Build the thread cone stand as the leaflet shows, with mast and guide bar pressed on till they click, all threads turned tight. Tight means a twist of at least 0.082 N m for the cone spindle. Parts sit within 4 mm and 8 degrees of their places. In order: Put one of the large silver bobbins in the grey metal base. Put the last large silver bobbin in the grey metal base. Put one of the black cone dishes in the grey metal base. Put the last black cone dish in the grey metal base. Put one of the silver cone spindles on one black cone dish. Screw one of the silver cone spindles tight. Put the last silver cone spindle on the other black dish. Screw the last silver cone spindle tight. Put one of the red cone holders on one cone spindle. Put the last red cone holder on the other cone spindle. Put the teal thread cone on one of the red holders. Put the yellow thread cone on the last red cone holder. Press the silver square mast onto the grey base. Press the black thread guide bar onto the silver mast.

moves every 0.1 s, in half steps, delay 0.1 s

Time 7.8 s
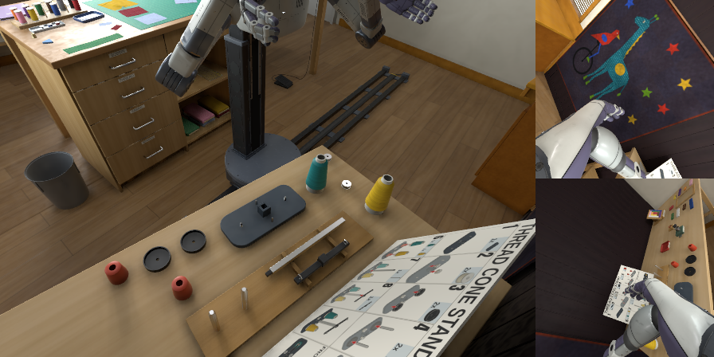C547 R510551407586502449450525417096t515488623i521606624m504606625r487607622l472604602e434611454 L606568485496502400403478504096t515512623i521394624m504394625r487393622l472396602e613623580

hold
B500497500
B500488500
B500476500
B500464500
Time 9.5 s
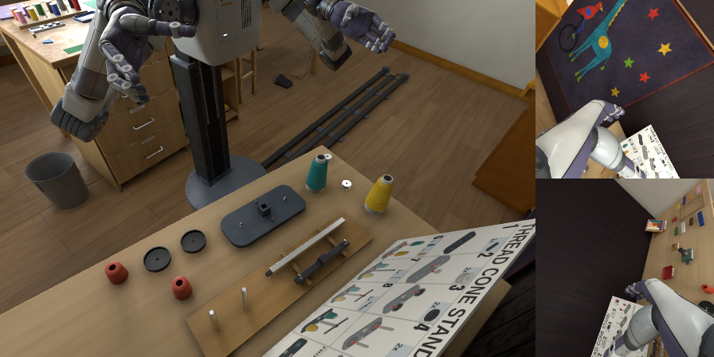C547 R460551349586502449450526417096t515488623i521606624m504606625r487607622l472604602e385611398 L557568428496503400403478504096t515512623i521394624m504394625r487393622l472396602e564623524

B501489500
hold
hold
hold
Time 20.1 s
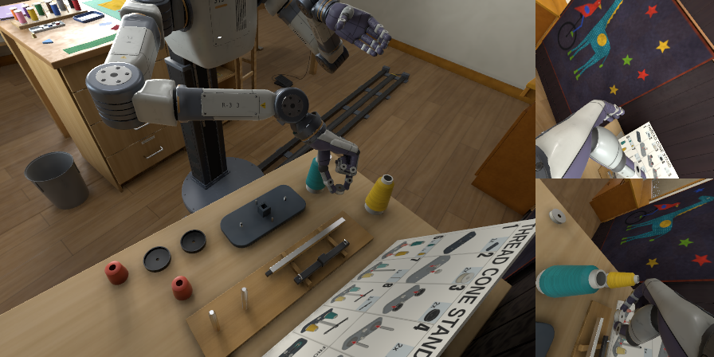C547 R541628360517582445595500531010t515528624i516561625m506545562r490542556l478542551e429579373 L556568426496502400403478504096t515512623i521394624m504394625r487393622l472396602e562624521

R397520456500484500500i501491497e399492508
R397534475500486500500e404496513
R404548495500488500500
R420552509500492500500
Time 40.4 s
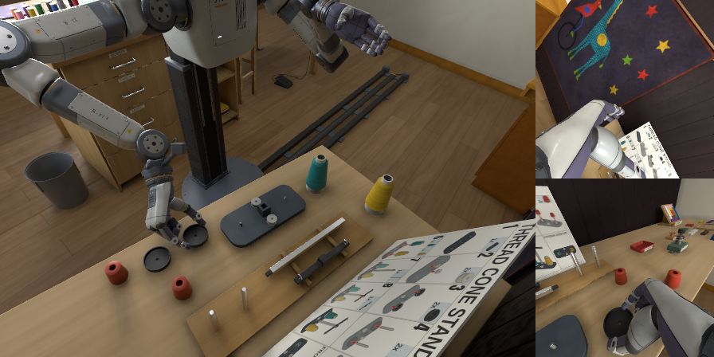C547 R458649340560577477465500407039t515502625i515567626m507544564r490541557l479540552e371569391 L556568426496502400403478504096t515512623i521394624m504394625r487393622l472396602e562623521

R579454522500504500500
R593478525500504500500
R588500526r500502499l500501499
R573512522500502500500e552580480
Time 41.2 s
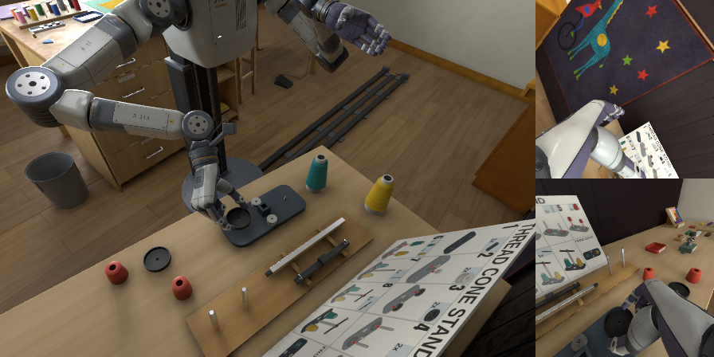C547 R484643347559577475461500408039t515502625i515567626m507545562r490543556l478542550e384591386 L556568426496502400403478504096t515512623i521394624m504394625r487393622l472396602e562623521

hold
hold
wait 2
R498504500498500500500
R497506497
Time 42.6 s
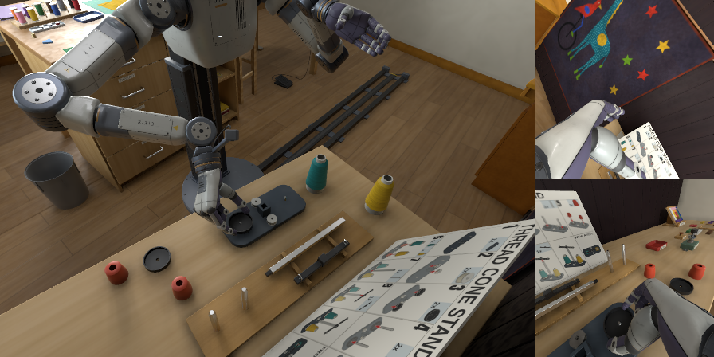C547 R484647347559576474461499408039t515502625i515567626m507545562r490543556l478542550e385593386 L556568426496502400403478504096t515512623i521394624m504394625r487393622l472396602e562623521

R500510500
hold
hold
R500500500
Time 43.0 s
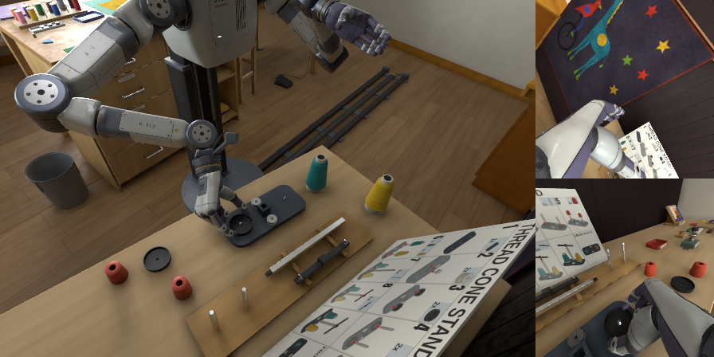C547 R484648347559576474461499408039t515502625i515567626m507545562r490543556l478542550e385594386 L556568426496502400403478504096t515512623i521394624m504394625r487393622l472396602e562623521

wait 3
Rt499519500
hold
Rt500509500i502491498
R498498501t501500500i500499500
Rt500498500i500502500
Rt500497500i499504500
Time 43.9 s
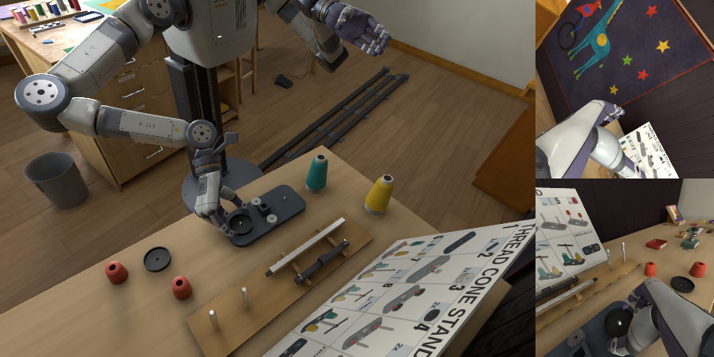C547 R484648347559576474461499408041t515500624i515567626m507545563r490543556l478542550e385594386 L556568426496502400403478504096t515512623i521394624m504394625r487393622l472396602e562623521

Rt500491499i500516499m500499503r500499502l500499501
R500498500t500488498i500529499m500499506r500496504l501498505
R495492503t500492499i501523500m499500507r500499505l500499504
R486482507t500499500m499500506r500499503l501498504
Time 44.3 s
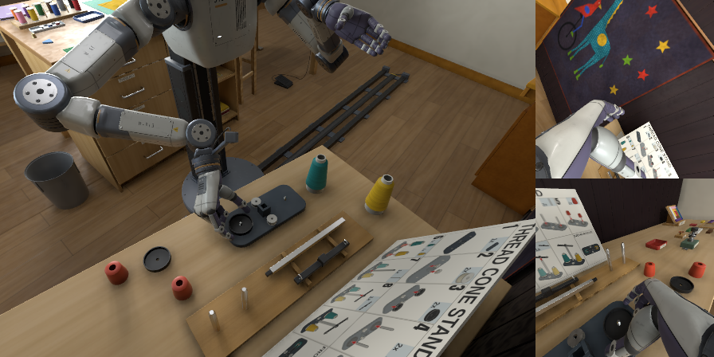C547 R484648347559576474461499408058t515492624i514585626m507544566r490541558l478540552e385593386 L556568426496502400403478504096t515512623i521394624m504394625r487393622l472396602e562623521

R473470510t500505502i500501500m500500505r500501504l501499504
R457460508t500508501m500500504l501500504
R439462495502500500500t500507501r500501503
R422478475503498503500r500500502
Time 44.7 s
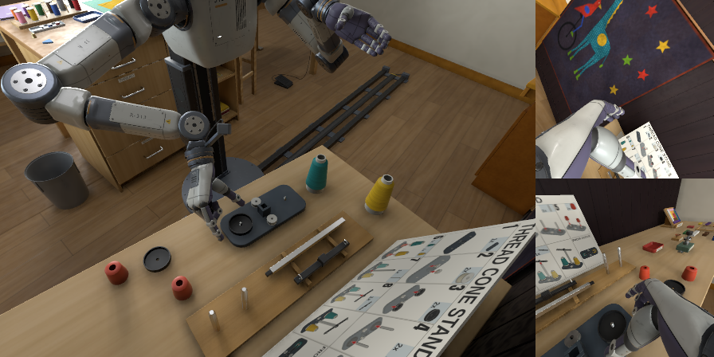C547 R479643349559577474461499408062t515493624i515596626m506544573r490541563l479539558e380587387 L556568426496502400403478504096t515512623i521394624m504394625r487393622l472396602e562623521

R412498456503498505500l500500501
R408508447502498507500r500499501
R409512445502498507500
R411510445502498507500r500499501
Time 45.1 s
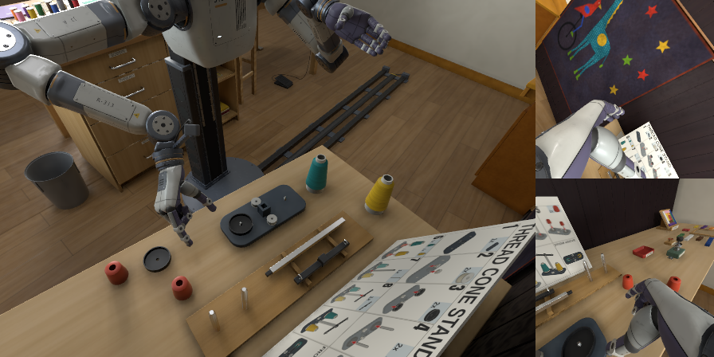C547 R462641342557579476462500408058t515497625i515596626m506544574r490541565l479539559e371568391 L556568426496502400403478504096t515512623i521394624m504394625r487393622l472396602e562623521

R417510451503498505500
R430508458503498505500
R448508469
R461506476
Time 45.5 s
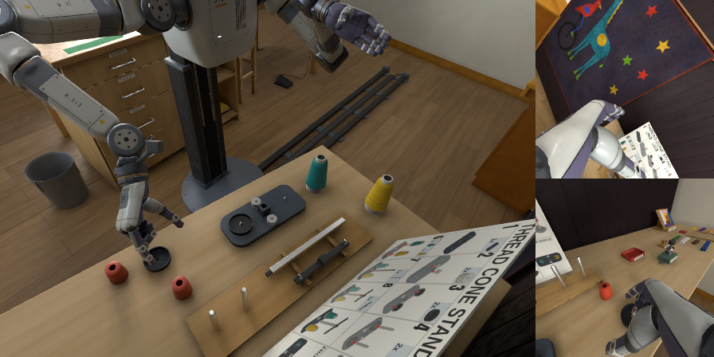C547 R446643332555581479463500407058t515497625i515596626m506544574r490540566l479539560e368557395 L556568426496502400403478504096t515512623i521394624m504394625r487393622l472396602e562623521

R477502486
hold
hold
hold
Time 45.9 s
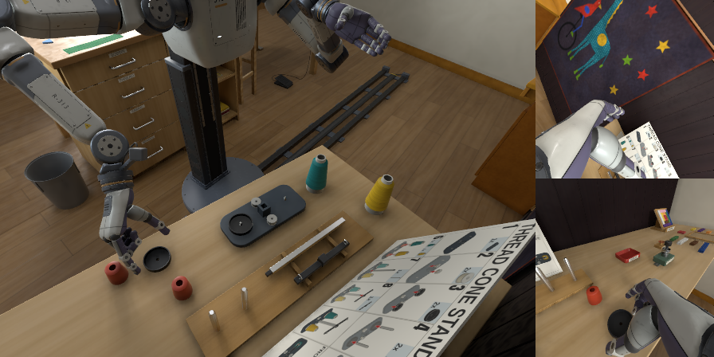C547 R440644329554581479464500407058t515497625i515596626m506544574r490540566l479539560e368555396 L556568426496502400403478504096t515512623i521394624m504394625r487393622l472396602e562623521

R502512499t500504500i500496500
R502526499501498502500
R500534498i500496500
R502534500t500503500i500496500
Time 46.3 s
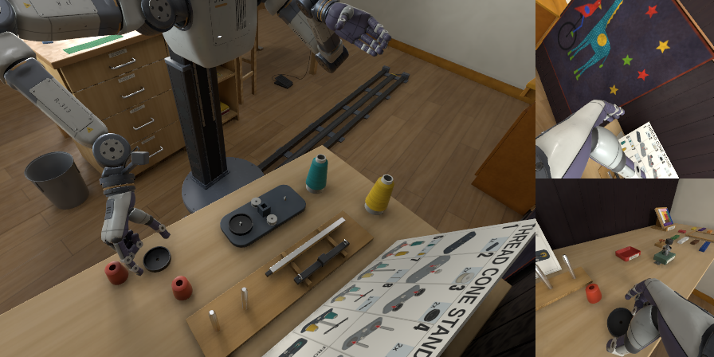C547 R440647329553582480464500407052t515501625i515592626m506544574r490540566l479539560e368556396 L556568426496502400403478504096t515512623i521394624m504394625r487393622l472396602e562623521

R500528500t500503500
R500522500t500503500i500496500
R500512500t500503500i500497500
Rt500503500i500496500
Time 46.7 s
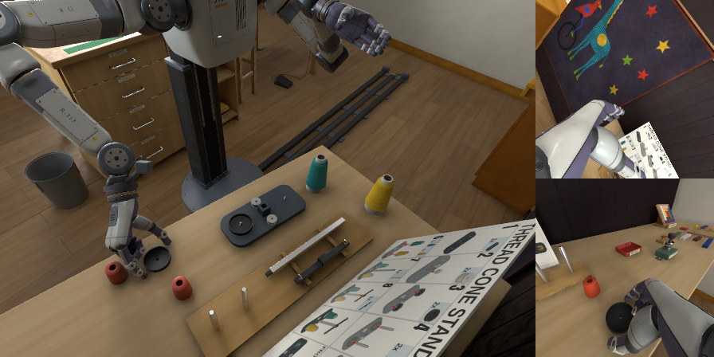C547 R440652328553582480464500407047t515504625i515588626m506544574r490540566l479539560e369561394 L556568426496502400403478504096t515512623i521394624m504394625r487393622l472396602e562623521

Rt499504500
Ri500496500
Rt499504500i500496500
Ri500496500
Ri500496500
Rt499504500i500496500
Ri500495500
hold
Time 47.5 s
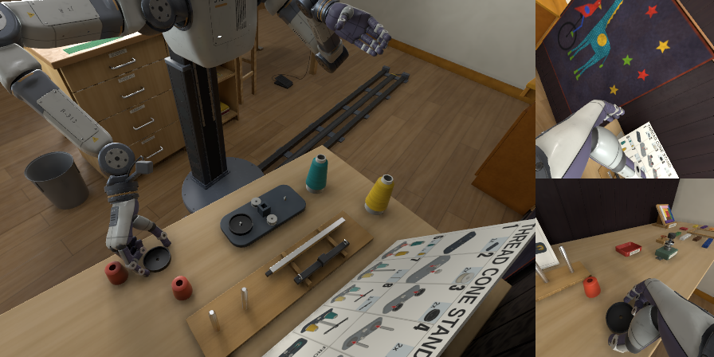C547 R440652329553582480464500407040t516508625i515583626m506544574r490540566l479539560e369561394 L556568426496502400403478504096t515512623i521394624m504394625r487393622l472396602e562623521

Rt499504500i500495500
Ri500495500
Rt499504500
Rt499503500
Rt500510499i501490498m500500498r500500498l500500498
Rt500517498i501484497m500500497r500500497l501500497
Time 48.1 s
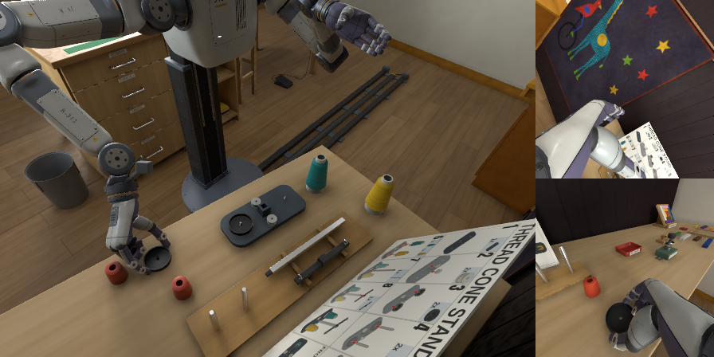C547 R440652329553582480464500407036t516510625i516579626m506544574r490540566l479539559e369561394 L556568426496502400403478504096t515512623i521394624m504394625r487393622l472396602e562623521

Rt500518498i501484497m500500497r500500497
Rt500520497i501483497m500500497r500500497l501501497
Rm500500497r500500497
Rt500519498m500500497r500500497l500500498
R500500500m500500497r500500497l500500498
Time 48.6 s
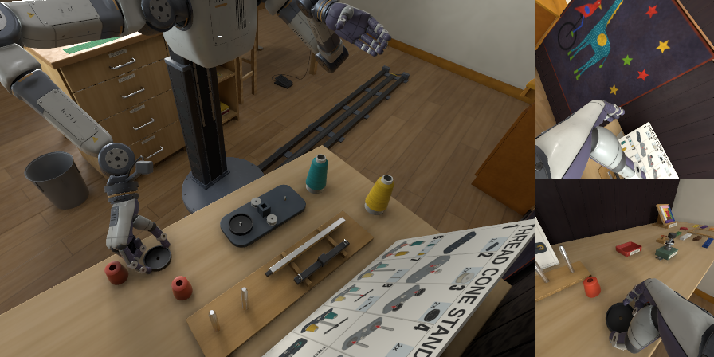C547 R440652329553582480464500407034t516511624i515577625m506544569r490540561l479540555e369561394 L556568426496502400403478504096t515512623i521394624m504394625r487393622l472396602e562623521

R500482500
R506462501m500500497r500501497l500501498
R525446514
R550444531i502482497m500500497l500501498
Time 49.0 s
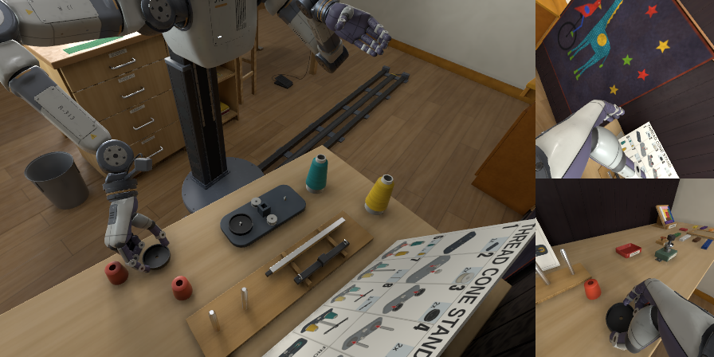C547 R441649329553582480464500407034t515511624i515577625m506544566r490540558l479540553e369559395 L556568426496502400403478504096t515512623i521394624m504394625r487393622l472396602e562623521

R574448543m500501498r499501499
R587454548500502500500
R594464552
R598470555r500502499
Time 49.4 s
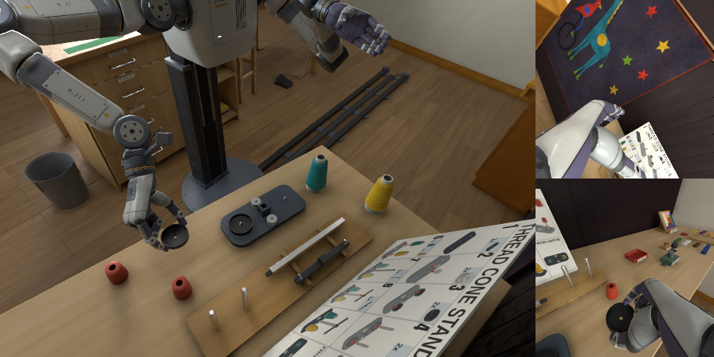C547 R453638336553582479464500407034t515512624i515577625m506545563r490541557l478541551e369560394 L556568426496502400403478504096t515512623i521394624m504394625r487393622l472396602e562623521

R595482556500502500500
R599490557
R599496557
R600500555e587616474
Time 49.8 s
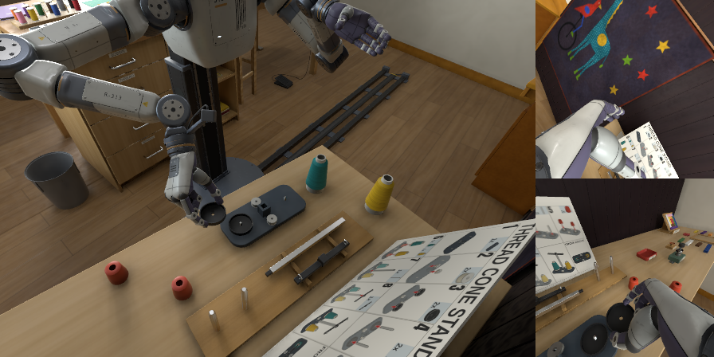C547 R476634349553582479462500407034t515512624i515577625m506545563r490543556l478541551e380585387 L556568426496502400403478504096t515512623i521394624m504394625r487393622l472396602e562623521

R601504558500502500500e600608477
R599512557e609598486
R594524554e608588496
R587534550e598574504
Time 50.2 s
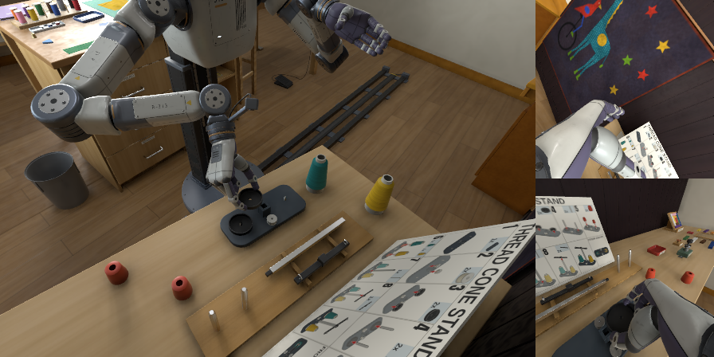C547 R493634359553582479462500408034t515512624i515577625m506545563r490543556l478541551e396601384 L556568426496502400403478504096t515512623i521394624m504394625r487393622l472396602e562623521

R572536542e584558508
R559534535499502498500e565544512
R541528525
R529518517
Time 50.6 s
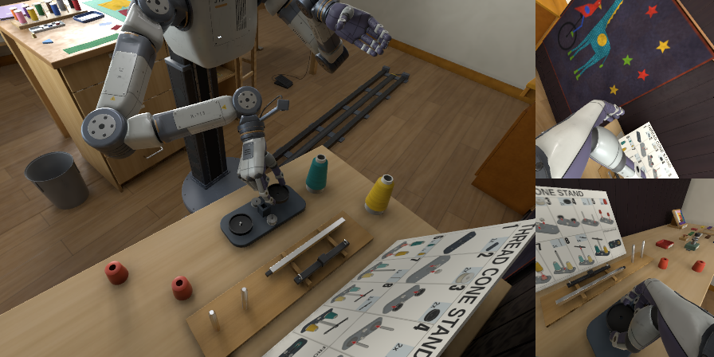C547 R509641368552582478461500408034t515512624i515577625m506545563r490543556l478541551e413613385 L556568426496502400403478504096t515512623i521394624m504394625r487393622l472396602e562623521

R513508507
hold
R500500500
hold
R500500500
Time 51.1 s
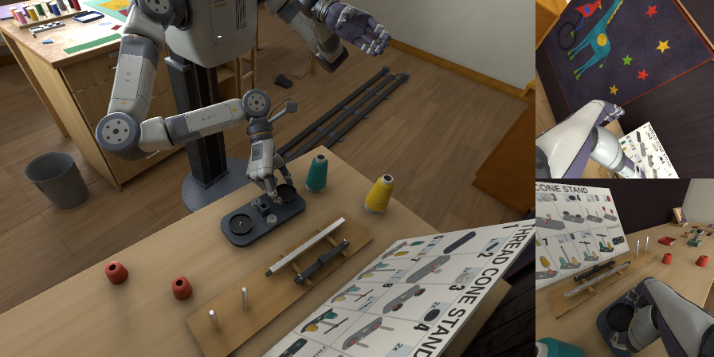C547 R512644370553582478461500408034t515512624i515577625m506545563r490543556l478541551e417616386 L556568426496502400403478504096t515512623i521394624m504394625r487393622l472396602e562623521

R500502500
R500504498
R500506498
R500506500
R500508500
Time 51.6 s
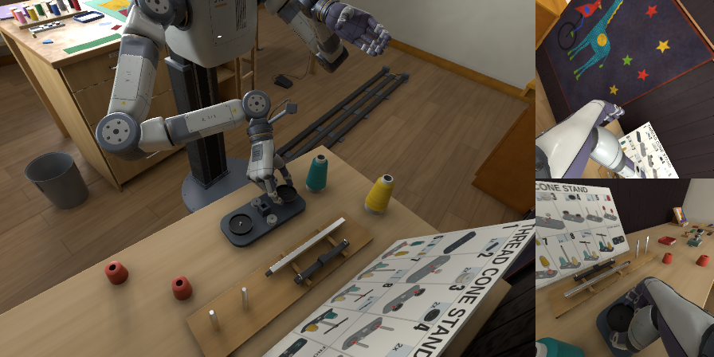C547 R512644370553582478461500408034t515512624i515577625m506545563r490543556l478541551e417616386 L556568426496502400403478504096t515512623i521394624m504394625r487393622l472396602e562623521

R500510500
R500512500
R500512500
R500512500
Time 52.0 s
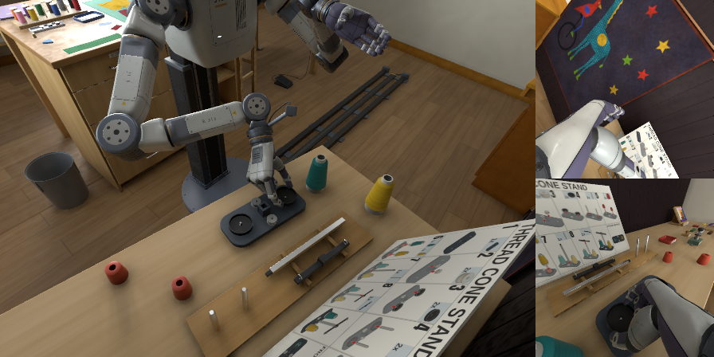C547 R512646370553582478461500408034t515512624i515577625m506545563r490543556l478541551e417617387 L556568426496502400403478504096t515512623i521394624m504394625r487393622l472396602e562623521

R500510500
R500510500
R500508500
hold
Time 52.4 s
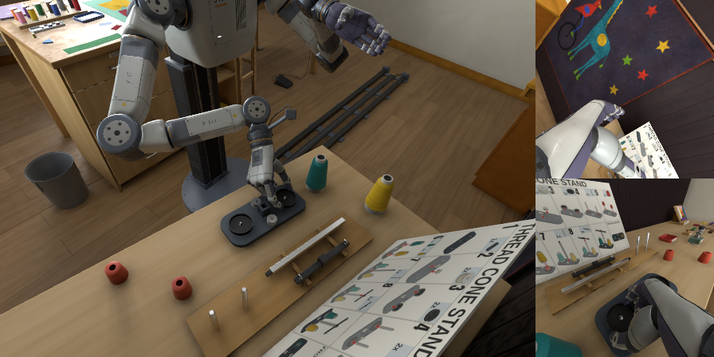C547 R512648370553582478461500408034t515512624i515577625m506545563r490543556l478541551e416618387 L556568426496502400403478504096t515512623i521394624m504394625r487393622l472396602e562623521

R500500500
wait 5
R500498500t501512499i501488499
Rt500503500i500497500
Rt500498500i500501500
R500498500t500496500i500503500
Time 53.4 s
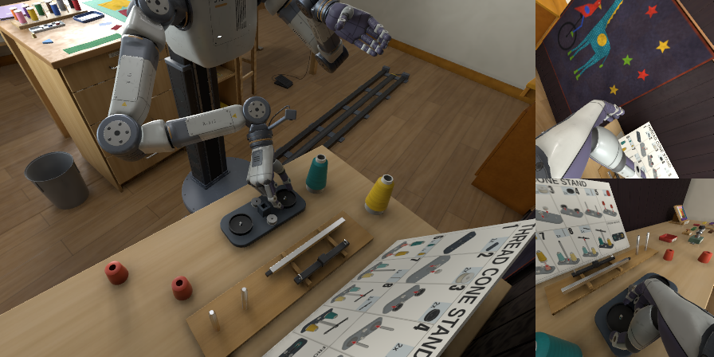C547 R512648370553582478461500408036t515511625i515578626m506545563r490543556l478541551e416618387 L556568426496502400403478504096t515512623i521394624m504394625r487393622l472396602e562623521

Rt500494500i500507500m500500501r500499501l500500501
R500494500t500491500i500512500m500499505r500498504l500500503
R500484500t500495500i500509500m500500506r500499503l500499503
R499470498t500499500i500504500m500500506r500499506l501498505
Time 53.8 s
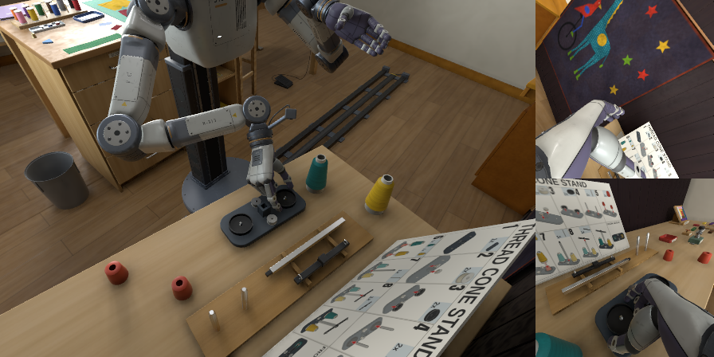C547 R512647370553582478461500408048t515503625i515588626m506544566r490542558l478541553e416618387 L556568426496502400403478504096t515512623i521394624m504394625r487393622l472396602e562623521

R496450491499496504500m500500506l500499503
R493436480500492508500m500499505r500500504l500500503
R481438452501488515500r500500502l500500502
R469454424501484521500r500500502e462440472
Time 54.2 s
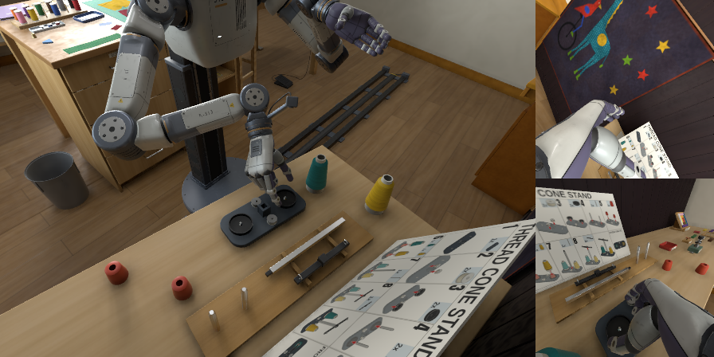C547 R511637367551584479464499407049t515503625i515590626m506544573r490541564l478540557e417614385 L556568426496502400403478504096t515512623i521394624m504394625r487393622l472396602e562623521

R460472404501482523500l501500501
R457484399499482520500l501500501
R457488399499482520500r500499501
R459488399499482520500
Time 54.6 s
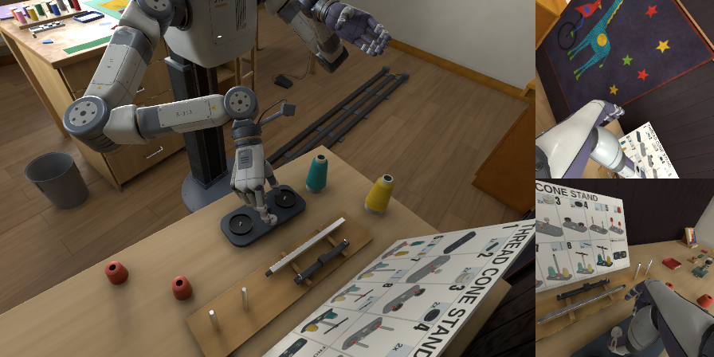C547 R503632348540591485476494403048t515503625i515590626m506543574r490541565l479540559e408603381 L556568426496502400403478504096t515512623i521394624m504394625r487393622l472396602e562623521

R459488399499484520500
R459488399499484520500e481464493
R459488399499482520500
R457488399499482520500
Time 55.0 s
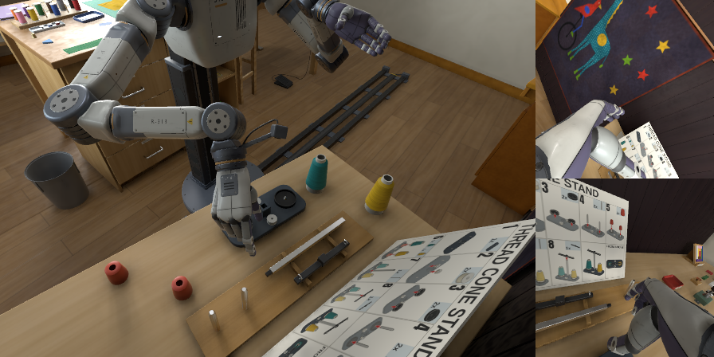C547 R494630328528595489489492401048t515503625i515590626m506544574r490540566l479540559e403596379 L556568426496502400403478504096t515512623i521394624m504394625r487393622l472396602e562623522

R458490401499482520500
R458490401499484520500
R462490404499484520500
R463490408499484520500
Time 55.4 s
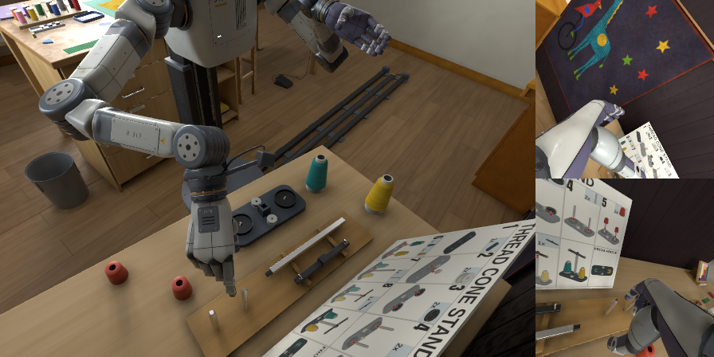C547 R485628308515599492502492400048t515503625i515590626m506544574r490540566l479540559e404592378 L556568426496502400403478504096t515512623i521394624m504394625r487393622l472396602e562623522

R469492426500486518500
R477494445499488514500
R488496466497490512500
R493498480498492510500
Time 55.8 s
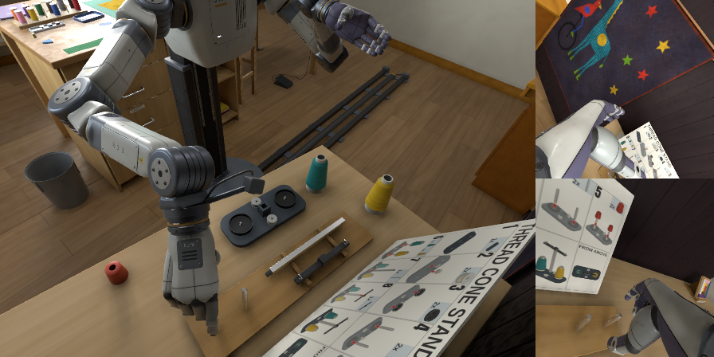C547 R479626294505600493513493401048t515503625i515590626m506544574r490540566l479540559e410590376 L556568426496502400403478504096t515512623i521394624m504394625r487393622l472396602e562623522

hold
hold
hold
R500506500t500511500i500490500
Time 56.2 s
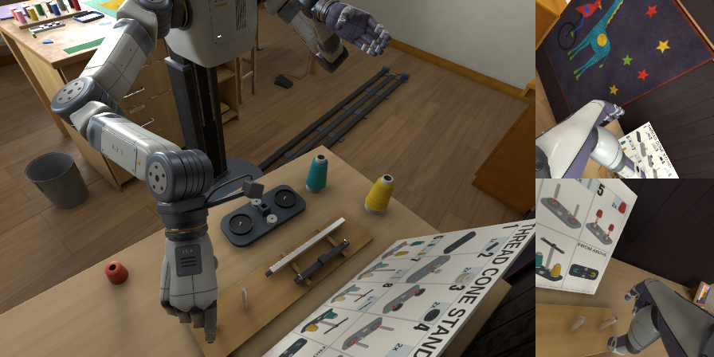C547 R478626293501600493516493402048t515503625i515590626m506544574r490540566l479540559e412589376 L556568426496502400403478504096t515512623i521394624m504394625r487393622l472396602e562623522

R500512500
R500518500t500510500i500490500
R500520500t500509500i500489500
R500520502t500509500i500488500
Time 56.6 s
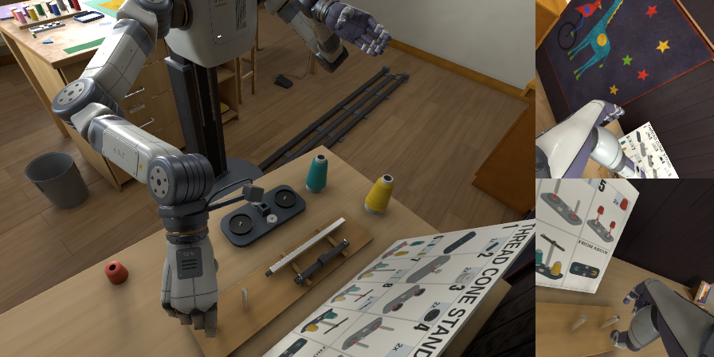C547 R478629293501600493516492402031t515515625i515579626m506544574r490540566l479540559e411590376 L556568426496502400403478504096t515512623i521394624m504394625r487393622l472396602e562623522

R500520502t500509500i500493500
R500518500t500505500i500496500
R500516500t500504499i501492499
R500512500t500504500i500496500
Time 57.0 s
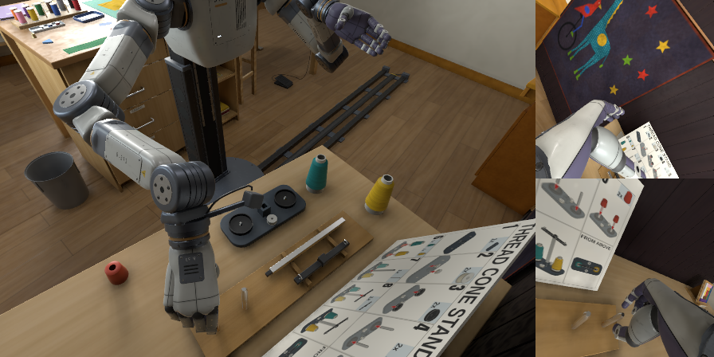C547 R478633293501600492516492402017t515524625i515569626m506543574r490540566l479540559e411592376 L556568426496502400403478504096t515512623i521394624m504394625r487393622l472396602e562623522

R500508500t500506499i500494499
R500504500t499502500i499501500
hold
Rt500499500
Rt500499500i500501500
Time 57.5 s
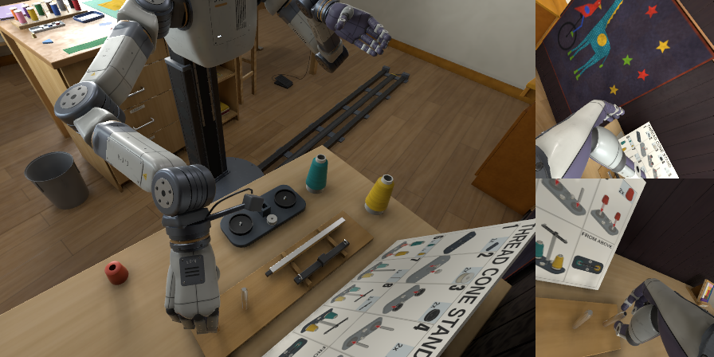C547 R478634293501600492516492402012t515528624i515566625m506544574r490540566l479540559e411592376 L556568426496502400403478504096t515512623i521394624m504394625r487393622l472396602e562623522

hold
Rt500504500i500495500
Ri500495500
Rt500504500i500495500
Rt500504500i501495500
Ri501495500
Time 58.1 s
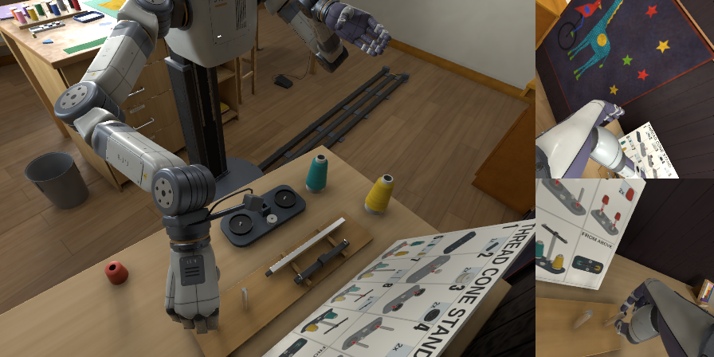C547 R478634293501600492516492402005t515532624i515561626m506544574r490540566l479540559e411592376 L556568426496502400403478504096t515512623i521394624m504394625r487393622l472396602e562623522

Rt500504500i501495500
Rt501500500i500498500
Rt501505498i501494497r500500499
Rt501511496i501489495m500500497r500500497l500500498
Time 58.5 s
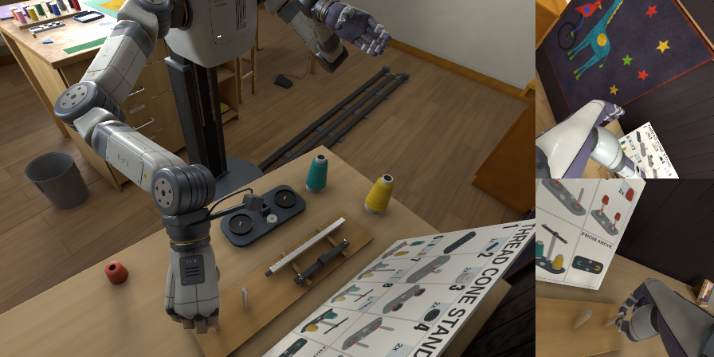C547 R478634293501600492516492402002t515533625i516558626m506544574r490540566l479540559e411592376 L556568426496502400403478504096t515512623i521394624m504394625r487393622l472396602e562623522

Rt501515495i502487495
Rm500500497r500500497l501500497
Rm500500497r500500497
Rt502513496m500500497r500500497l501501498
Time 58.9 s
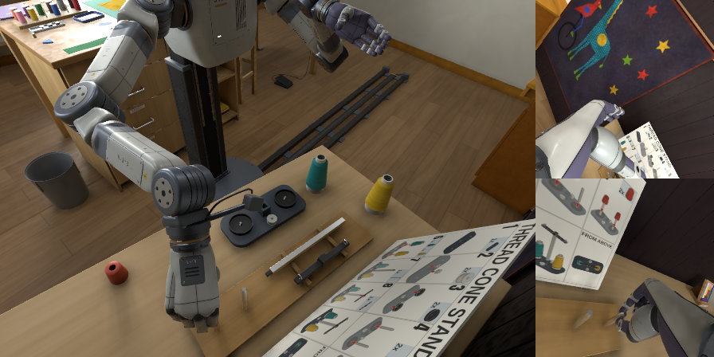C547 R478634293501600493516492402000t515535624i516556625m506544571r490540563l479540557e411592376 L556568426496502400403478504096t515512623i521394624m504394625r487393622l472396602e562623522

Rm500500497r500500497l500500498
hold
R500496500m500500497r500501497l500500498
R500480500e499486496
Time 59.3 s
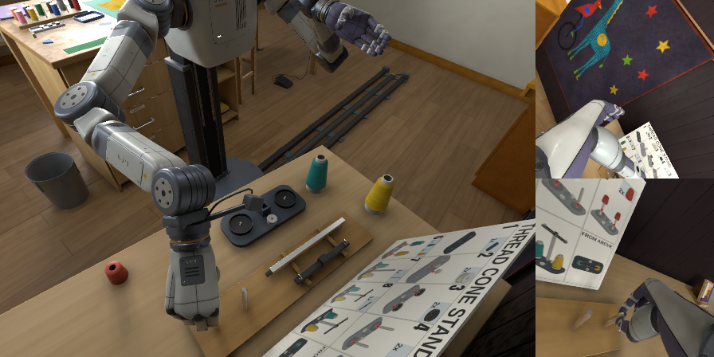C547 R478634293501600493516492402000t515535624i516556625m506544567r490540559l479540554e411592376 L556568426496502400403478504096t515512623i521394624m504394625r487393622l472396602e562623522

R500458502
R501440513m500500497r500501499l500501498
R504438528500498500500
R508458558500496500500
